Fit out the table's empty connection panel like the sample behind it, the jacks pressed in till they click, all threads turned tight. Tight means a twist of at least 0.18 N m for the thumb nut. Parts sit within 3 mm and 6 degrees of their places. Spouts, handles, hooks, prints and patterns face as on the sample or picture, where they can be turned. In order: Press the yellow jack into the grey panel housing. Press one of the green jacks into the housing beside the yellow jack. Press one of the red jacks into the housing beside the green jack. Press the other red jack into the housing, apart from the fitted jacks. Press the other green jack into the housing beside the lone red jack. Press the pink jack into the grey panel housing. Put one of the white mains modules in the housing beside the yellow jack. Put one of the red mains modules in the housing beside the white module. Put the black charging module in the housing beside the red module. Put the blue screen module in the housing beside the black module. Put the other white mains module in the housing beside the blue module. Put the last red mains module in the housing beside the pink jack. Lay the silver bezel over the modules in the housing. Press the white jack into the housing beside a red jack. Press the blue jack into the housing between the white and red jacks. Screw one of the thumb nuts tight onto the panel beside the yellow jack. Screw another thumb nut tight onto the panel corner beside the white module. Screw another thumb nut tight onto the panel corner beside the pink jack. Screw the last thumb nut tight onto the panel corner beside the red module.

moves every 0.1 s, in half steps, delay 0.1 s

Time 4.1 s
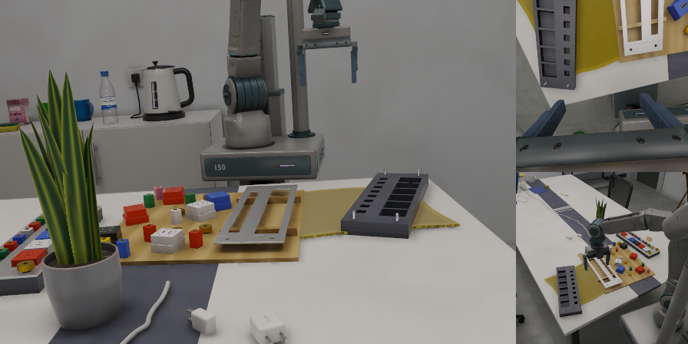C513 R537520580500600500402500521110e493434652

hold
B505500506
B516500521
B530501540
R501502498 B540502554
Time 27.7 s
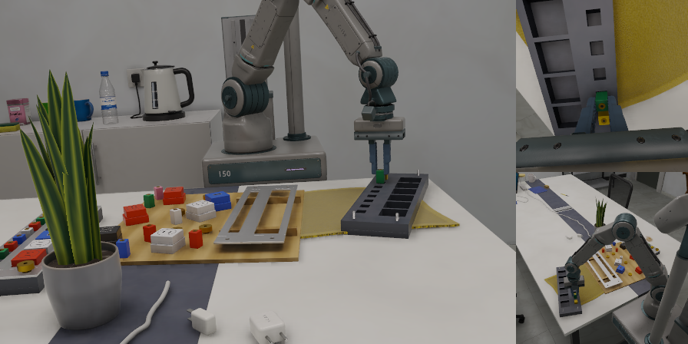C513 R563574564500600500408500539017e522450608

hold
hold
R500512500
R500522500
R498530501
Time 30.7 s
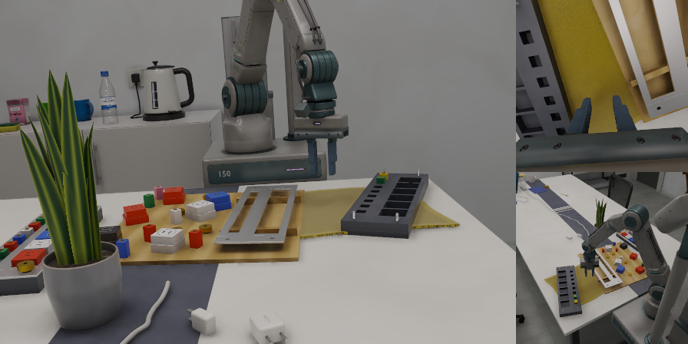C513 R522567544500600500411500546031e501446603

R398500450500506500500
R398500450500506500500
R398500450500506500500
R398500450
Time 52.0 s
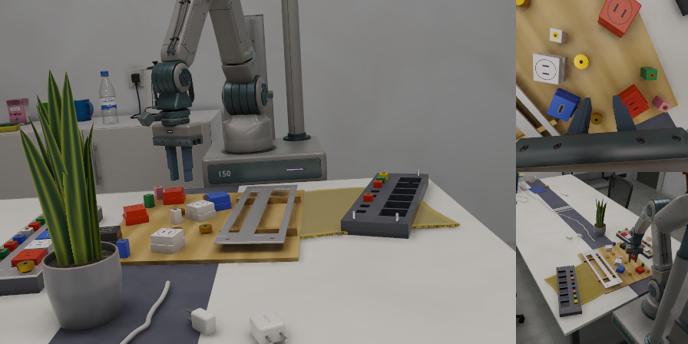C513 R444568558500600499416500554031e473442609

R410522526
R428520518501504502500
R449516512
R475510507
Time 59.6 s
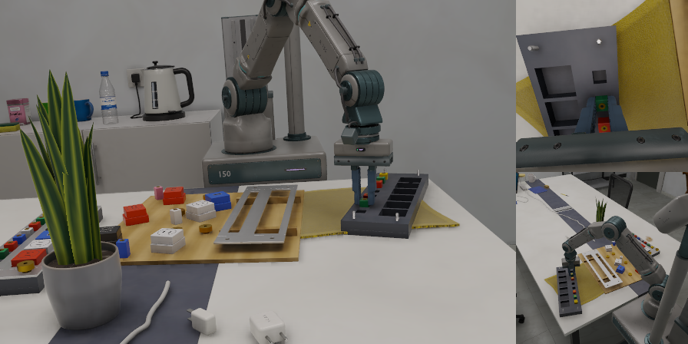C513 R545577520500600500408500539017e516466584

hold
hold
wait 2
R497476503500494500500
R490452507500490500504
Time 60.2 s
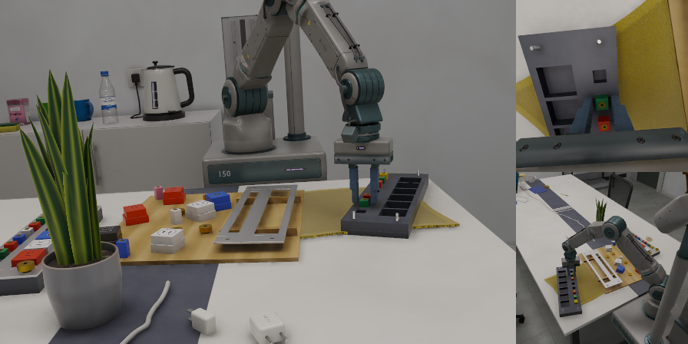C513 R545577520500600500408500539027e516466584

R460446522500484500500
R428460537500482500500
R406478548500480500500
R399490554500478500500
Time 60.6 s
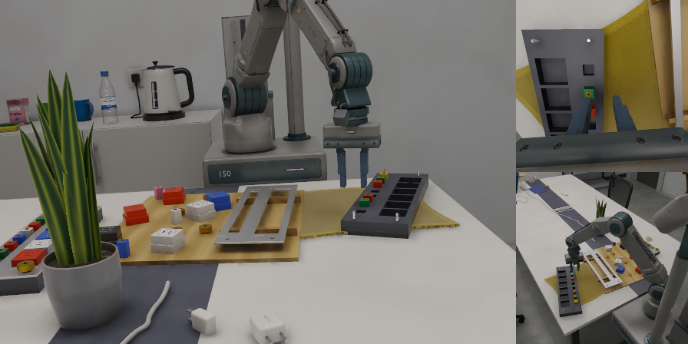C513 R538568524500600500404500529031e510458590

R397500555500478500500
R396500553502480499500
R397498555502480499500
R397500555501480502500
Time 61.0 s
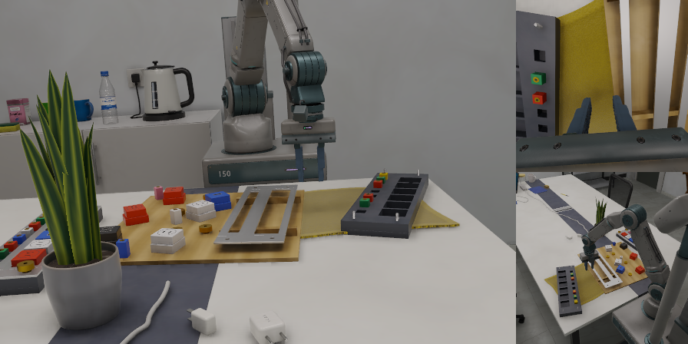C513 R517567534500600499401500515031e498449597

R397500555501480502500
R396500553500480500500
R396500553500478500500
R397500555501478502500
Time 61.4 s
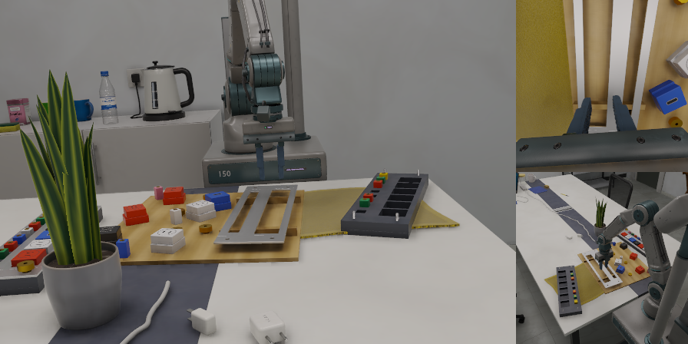C513 R496567545500600500400500500031e488444605

R399500554502480501500
R396500553500480500500
R396500553500480500500
R397500555501478502500
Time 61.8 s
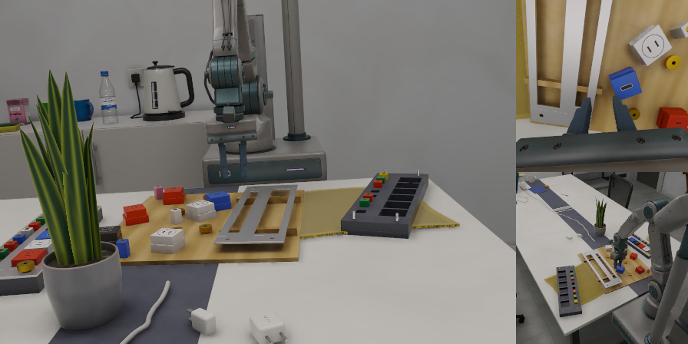C513 R475567556500600500401500485031e479440612

R399500554501478502500
R397502555500478500500
R396506553500480500500
R398514552502480501500
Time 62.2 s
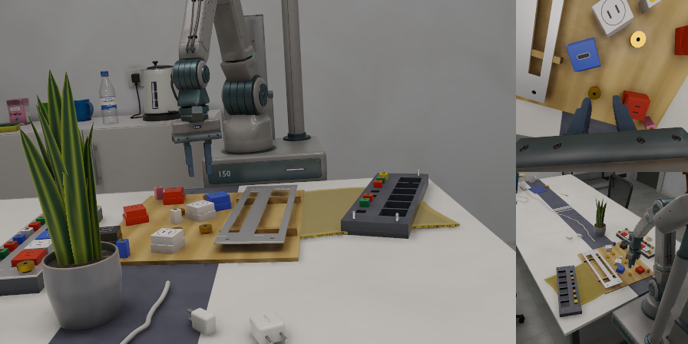C513 R454567567500600499404500471031e472439619

R404520550502480501500
R413522546501480502500
R431520534500484500500
R453516524500490500500
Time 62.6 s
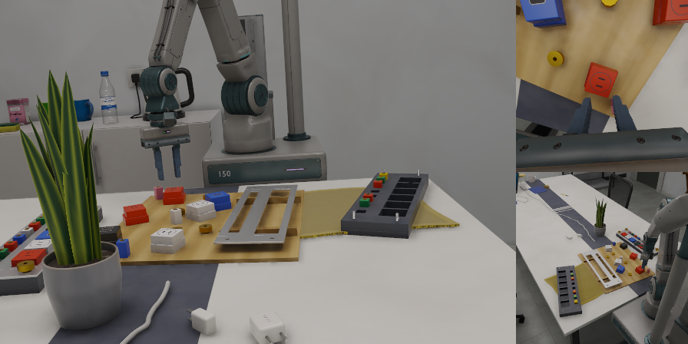C513 R434570577500600500409500458031e463440620

R476510511
R491504505501498502500
hold
hold
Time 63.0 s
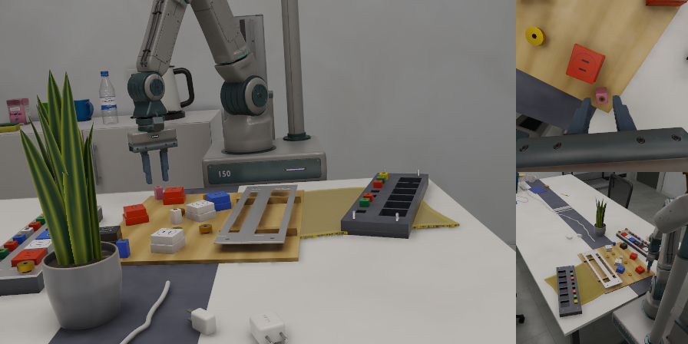C513 R428573581500600500412500453031e459441619

R502514499
R500528500
R500530500
R500520500
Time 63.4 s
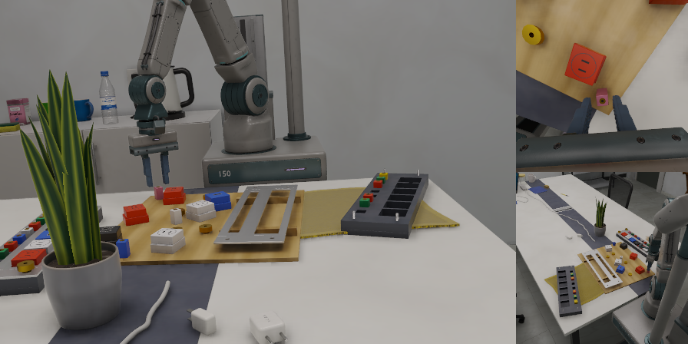C513 R428575581500600501412500453031e457442617

R500510500
R500504500
hold
R501500502500500500469
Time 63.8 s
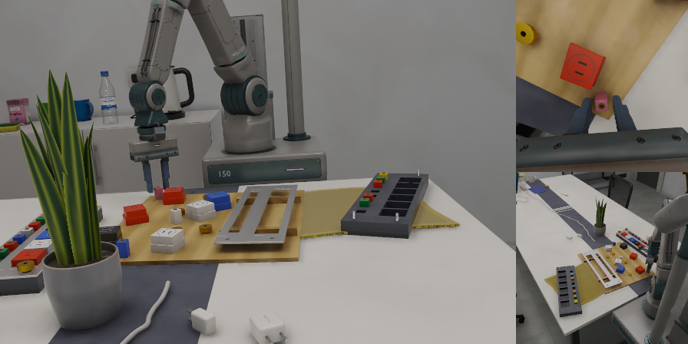C513 R428578581500600501412500453031e456444615

R500500500
R500500500
hold
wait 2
R500464500
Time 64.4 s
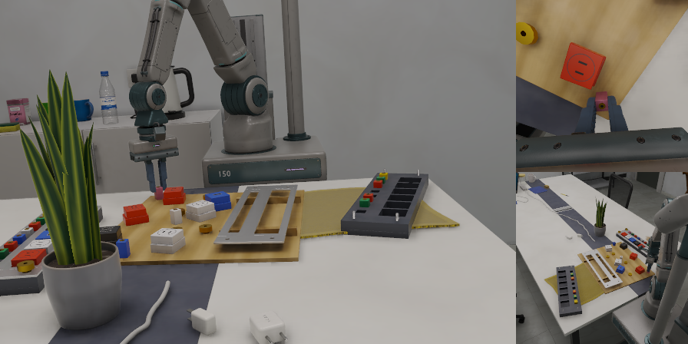C513 R428578581500600500412500453017e456444615

R505430496500502500500
R534420480498506501500
R566440460500510500500
R588468444500516500500
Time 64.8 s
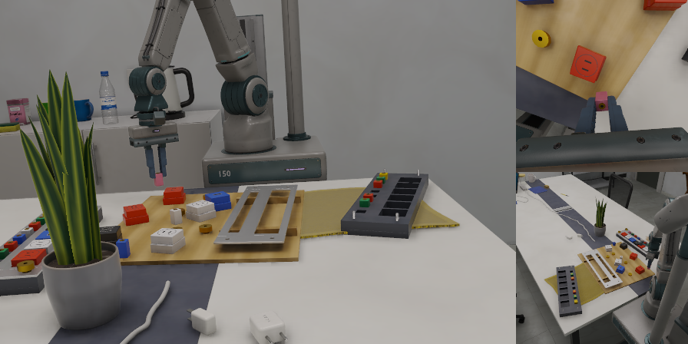C513 R430568580500600500411500455017e463439622

R597486439500520500500
R601498438499524498500
R601500438499524498500
R601502438499522498500
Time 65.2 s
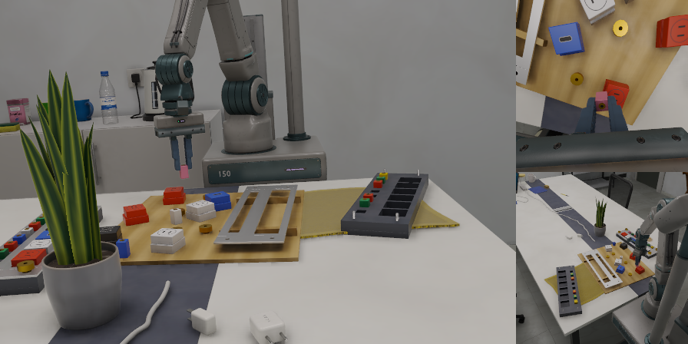C513 R449563568499600500406500467017e471438621

R601500438500522500500
R599500438500524500500
R599500438500524500500
R599500438499522498500
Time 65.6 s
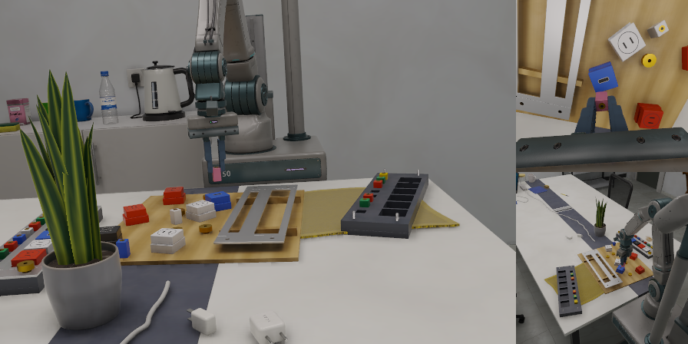C513 R470563555499600501402499483017e477440614

R601500438499522498500
R601500438499524498500
R601500438500524500500
R599500438498522501500
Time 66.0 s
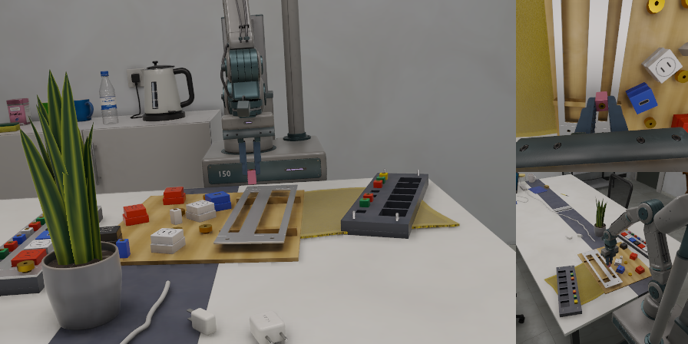C513 R490563542500600501400500499017e484443605

R599500438498522501500
R599500440499522498500
R601500438499522498500
R601504438500522500500
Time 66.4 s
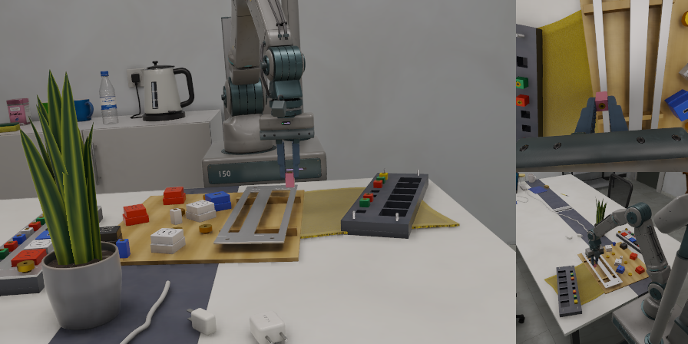C513 R510563530500600500401500515017e494449596

R599506438500524500500
R594510442500522500500e546548456
R585510449498520499500
R568510460498516499500
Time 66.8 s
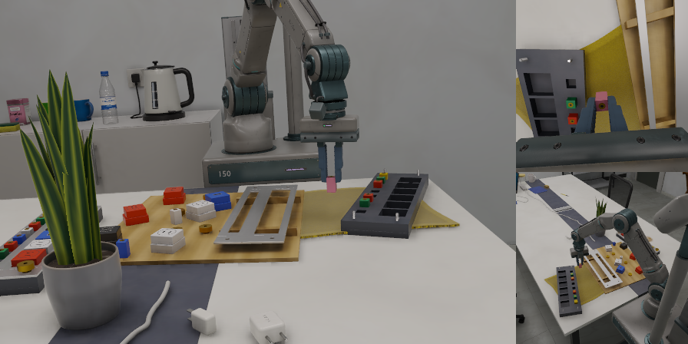C513 R531564517499600501405499530017e505459587

R547508470499512498500
R525504485
R507502494500502500500
hold
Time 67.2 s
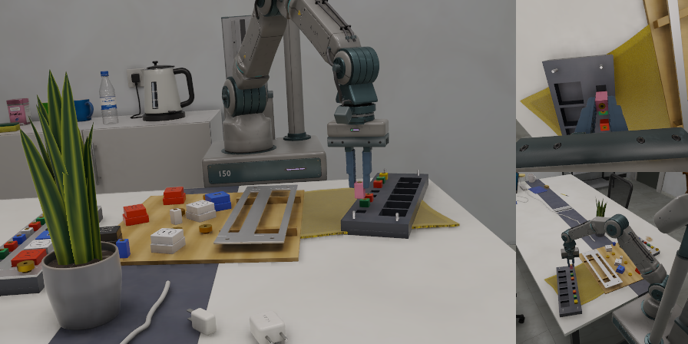C513 R541566511500600500408500539017e511466582

R498500501
R500502500
R500514500
R500528500
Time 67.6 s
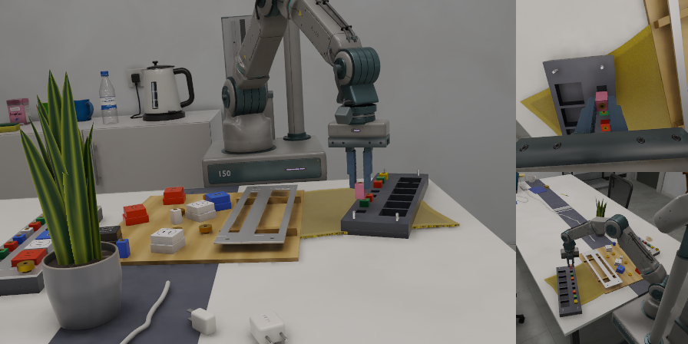C513 R541567511500600500408500539017e511466582

R498532501
R498526501
R498522501
R500522500
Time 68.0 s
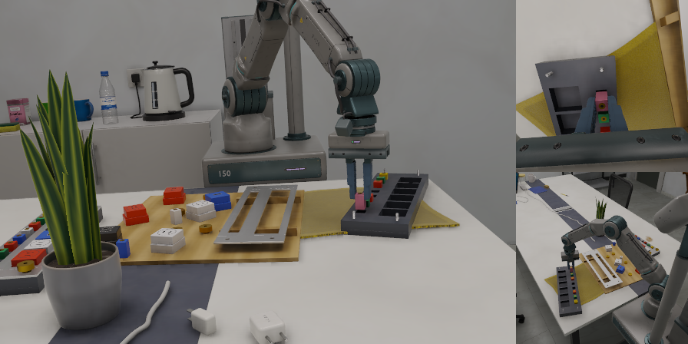C513 R541572511500600500408500539017e511468580

R500514500
hold
hold
R500512500
R500522500
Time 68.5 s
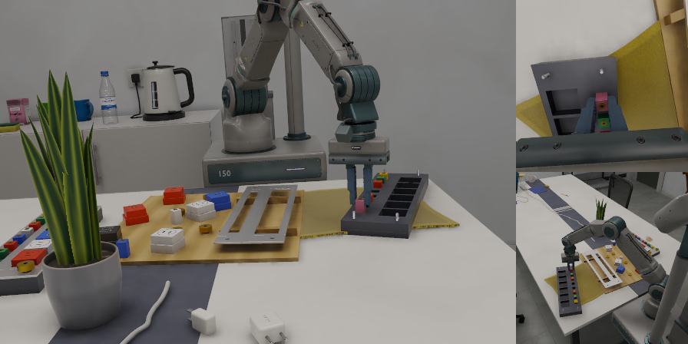C513 R541575511500600500408500539017e512469579

R500528500
R500528500
R500526500
R500518500
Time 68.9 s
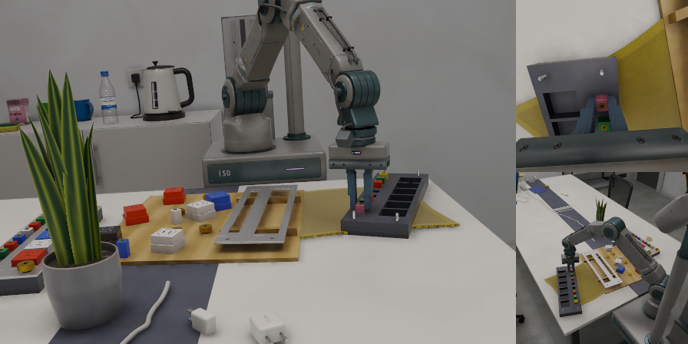C513 R541578511500600500408500539017e512471578

R500510500
R500502500
R500498500
R500494500
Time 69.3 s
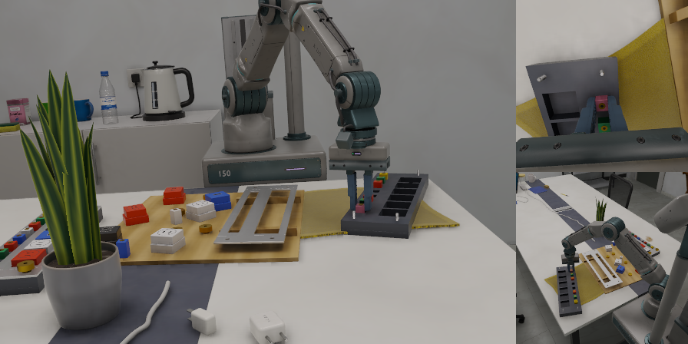C513 R541578511500600500408500539017e512471578

hold
hold
R500494500500500500510
hold
hold
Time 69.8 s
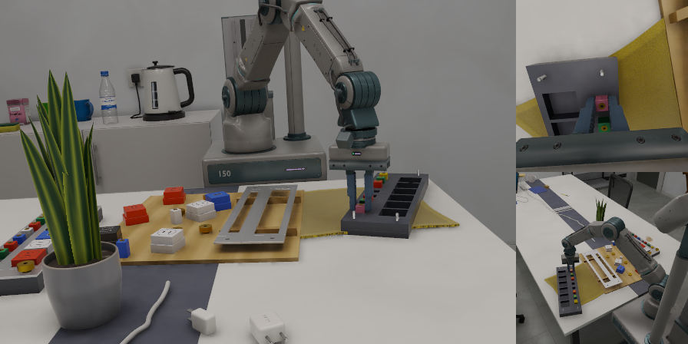C513 R541577511500600500408500539027e512470578

hold
R498500501
hold
hold
hold
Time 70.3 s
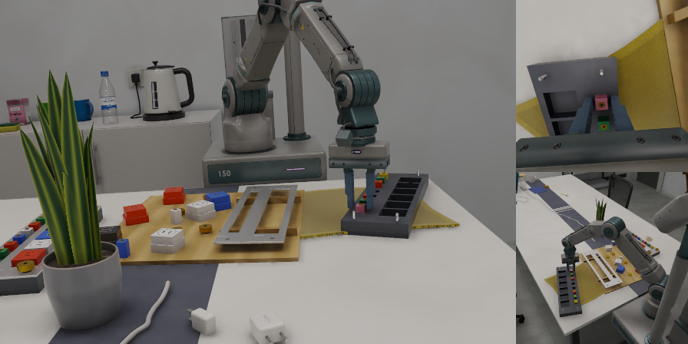C513 R541577511500600500408500539027e512470579

R498476501500504500500
R488454503500508500529
R456446513500512500500
R419460523500514500500
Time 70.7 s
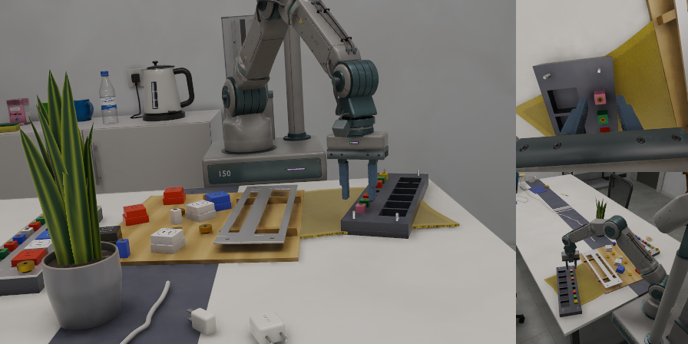C513 R540571511500600500409500542055e511468580

R396478530500516500500
R388490532500516500500
R387498533500516500500
R387500533500516500500
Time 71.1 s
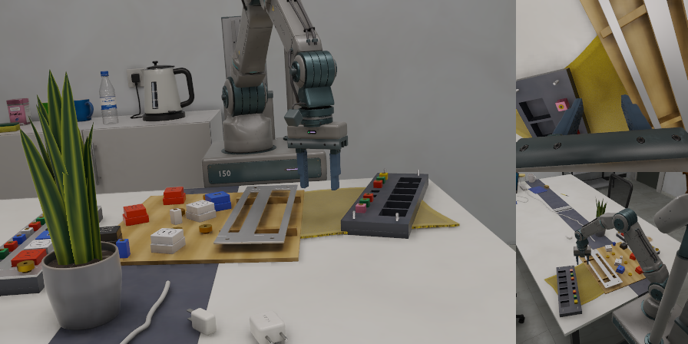C513 R519567517500600500414500552056e502458586

R387500533500516500500
R387500533500516500500
R387500533500516500500
R387502533502516501500
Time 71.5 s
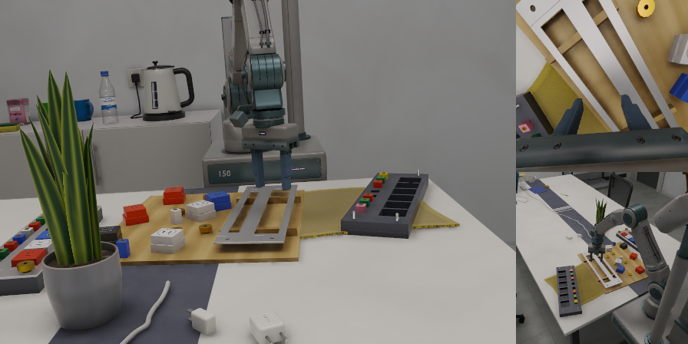C513 R496567524501600499421501561056e492452591

R387508533502516501500
R388514532500516500500
R394520530500516500500
R406522527501514502500
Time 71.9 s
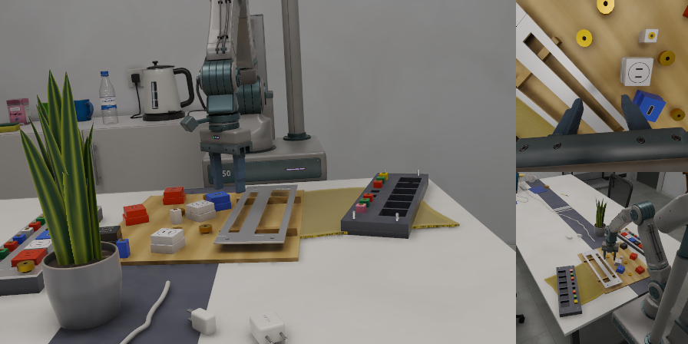C513 R473569530501600500428501570056e483450594

R427522521501510502500
R446518515500508500500
R471510508
hold
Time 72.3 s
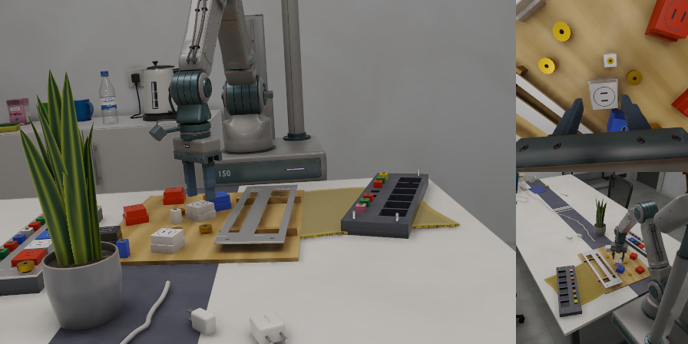C513 R459573534500600500434500575056e477451593

hold
hold
hold
R500514500
R500528500
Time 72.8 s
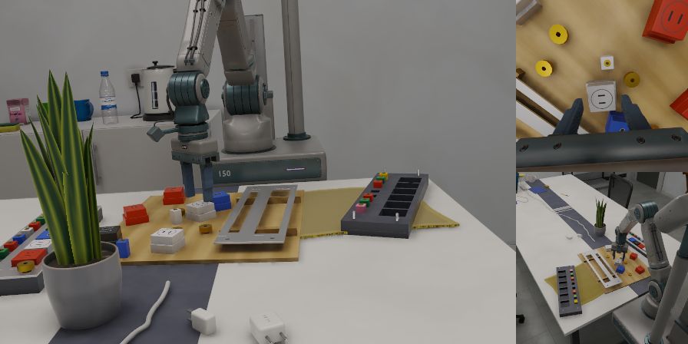C513 R459573535500600500434500575056e476451593

R500530500500498500500
R500520500
R500510500
hold
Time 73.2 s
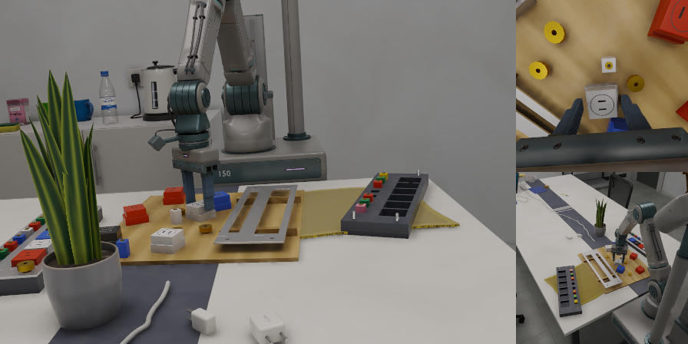C513 R459578534500600500433500574056e475453591

hold
R500500500500500500460
R500500500500500500460
R500500500500500500460
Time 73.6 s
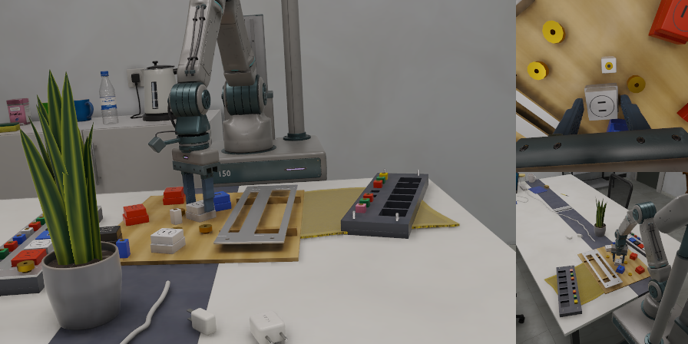C513 R459578534500600500433500574042e475454590

R500500500500500500490
R500500500500500500490
R500500500500500500490
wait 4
R500462500
R507428502
R536420510500498500500
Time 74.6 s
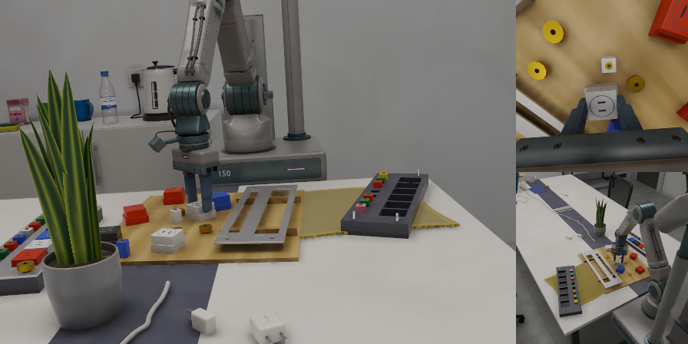C513 R459576534500600500433500574041e475453591

R570442518500494500500
R596468522501492502500
R606486528500490500500
R608498529500488500500
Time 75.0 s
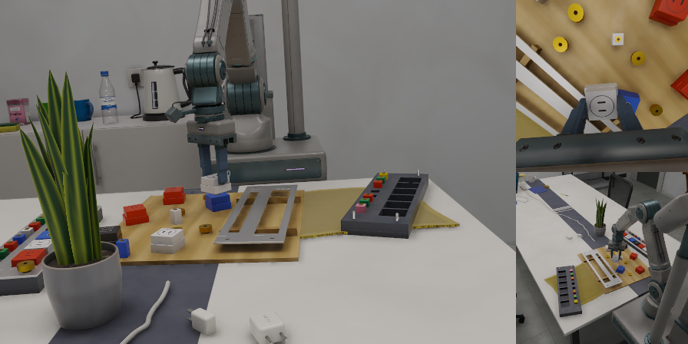C513 R470564537500600500431500572041e482445601

R608500529500488500500
R610498527500488500500
R610500527502488499500
R608500527501490498500
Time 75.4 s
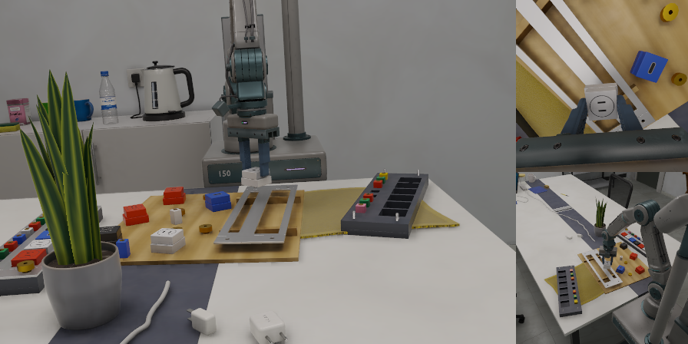C513 R493563543499600499425500566041e490443606

R608500529499490498500
R608500529500488500500
R608500529500488500500
R610500527500488500500
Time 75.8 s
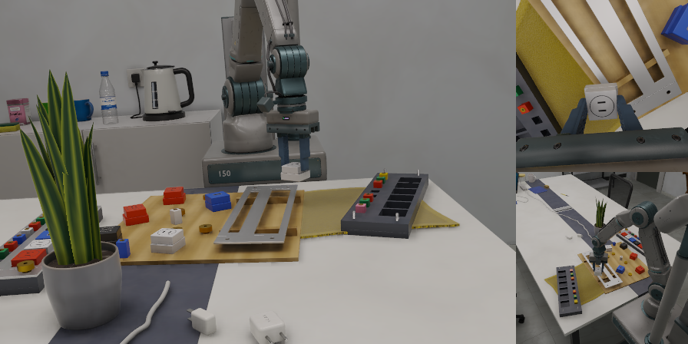C513 R515563549500600500420500560041e498442609

R608498527499488498500
R608500527502488499500
R608500527502488499500
R610500527500488500500
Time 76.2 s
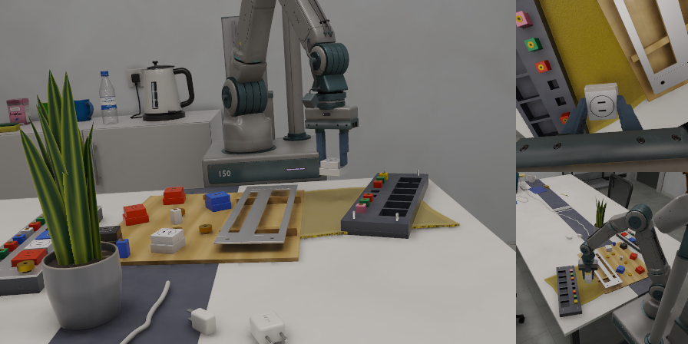C513 R537563555500600500415500553041e506444610

R608502529499490498500
R608504529499490498500
R606506528499488498500
R601508525500488500500
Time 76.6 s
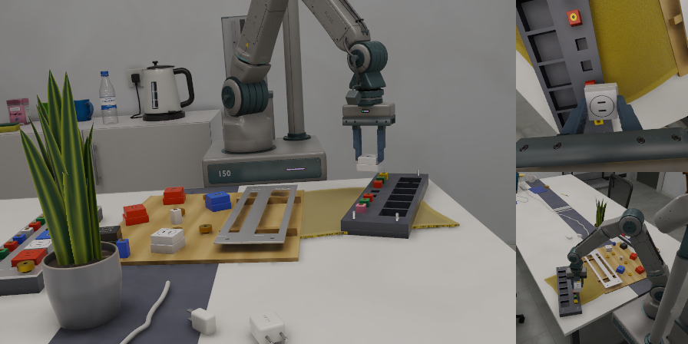C513 R559564560500600500412500547041e515447610

R592512524500490500500
R574512518500492500500
R552508514
R525504507499498498500
